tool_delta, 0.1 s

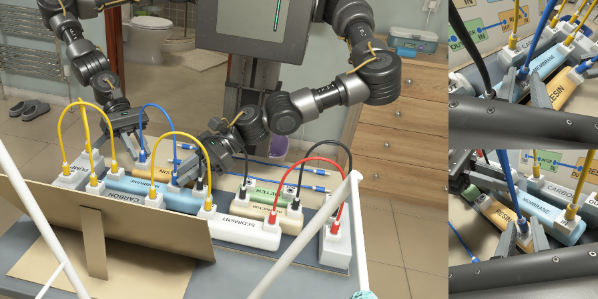R -161 552 841, 53 48 -70, -79 0 -61, 23. L -56 553 756, -76 51 -40, -46 0 89, 23. Base. Camera 648, 5 53 85, 100 -9 0

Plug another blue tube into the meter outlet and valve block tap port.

R504499480501498499500 L505500480499498501500
